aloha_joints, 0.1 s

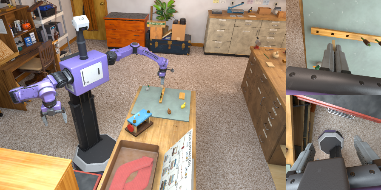R joints 145 85 58 99 -22 -147 109, 417 -481 333, 0 0 -100, -57 -82 0, 94. L joints 61 94 111 98 -60 -98 -120, 415 541 126, 0 1 -100, 43 -90 0, 7. Torso joints 800. Base. Camera 1397 -844 1130, -55 62 -56, 75 66 -1
[1.063, 1.636, 1.940, 1.710, -1.039, -1.717, -2.088, 0.07, 2.538, 1.476, 1.016, 1.730, -0.380, -2.566, 1.901, 1.00, 0.800, 0.000, 0.000, 0.000]

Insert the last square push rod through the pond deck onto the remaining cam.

[1.112, 1.545, 1.959, 1.810, -1.034, -1.818, -1.923, 0.00, 2.539, 1.477, 1.016, 1.730, -0.379, -2.568, 1.902, 1.00, 0.800, 0.000, 0.000, 0.000]
